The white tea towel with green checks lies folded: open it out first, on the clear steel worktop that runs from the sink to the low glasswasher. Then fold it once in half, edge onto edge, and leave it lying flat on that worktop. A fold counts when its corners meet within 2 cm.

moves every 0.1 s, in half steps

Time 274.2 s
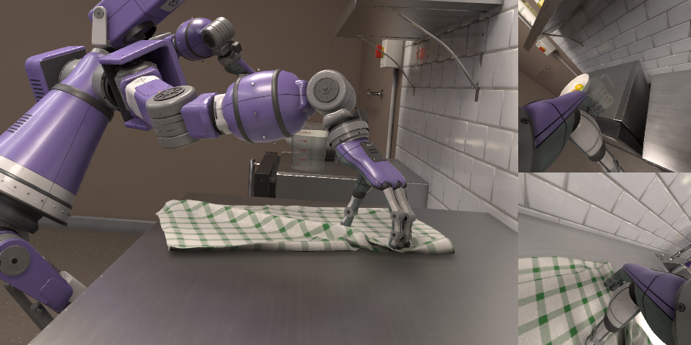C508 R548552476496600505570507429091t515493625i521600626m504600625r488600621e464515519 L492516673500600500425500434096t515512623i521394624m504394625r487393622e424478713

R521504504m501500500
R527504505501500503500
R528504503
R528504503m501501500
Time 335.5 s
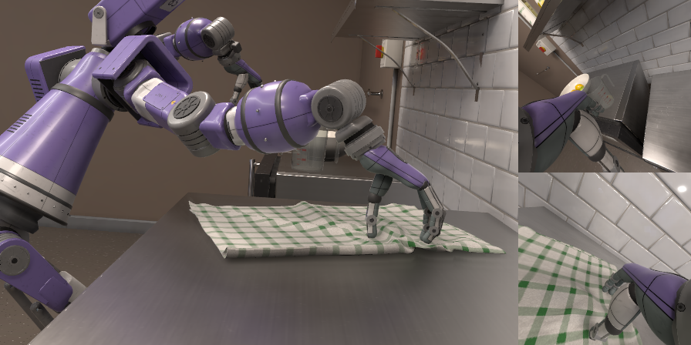C508 R558553479502600496598498481067t514506625i521586627m504589625r488587622e474519524 L492516673500600500425500434096t515512623i521394624m504394625r487393622e424478713

Rt501503500i500500499r500498500
Rt501501500r500497500
Rm500499500r500497500
R507506497t501499500i500502500m500501500r500499500
R512504496501498498500t501499499i500503500r500502500
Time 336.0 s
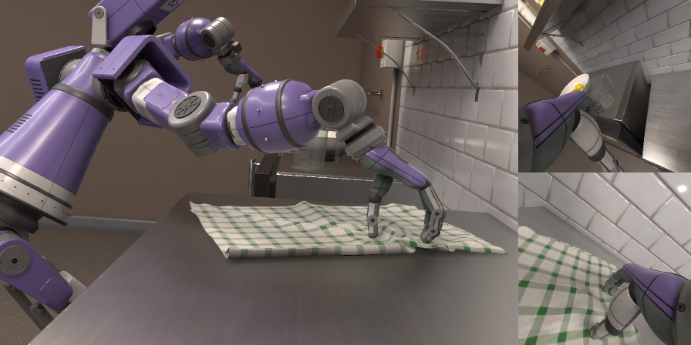C508 R559553479501600496598498481066t514506625i521585626m504587625r488584622e475518525 L492516673500600500425500434096t515512623i521394624m504394625r487393622e424478713

R515502495t501494499i500509500m500507500r500510500
R511502497t501493500i500509500m500506500r500509500
R508502498498498499500t501494500m500507500r500509500
R505502499t501492500i500506500m500503500r500506500
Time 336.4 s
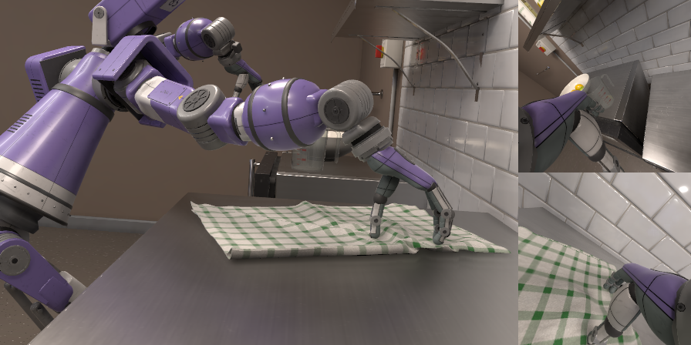C508 R561553479502600496598498482081t515498625i521595626m504594625r487594622e478515526 L492516673500600500425500434096t515512623i521394624m504394625r487393622e424478713

R507502500500498500500i500505500m500506500r500507500
R507502500t500492499i500506500m500503500
R505502499500498500500t501493498i500505499m500507500r500506499
R504500498t501491497i500505499m500508500r500507499
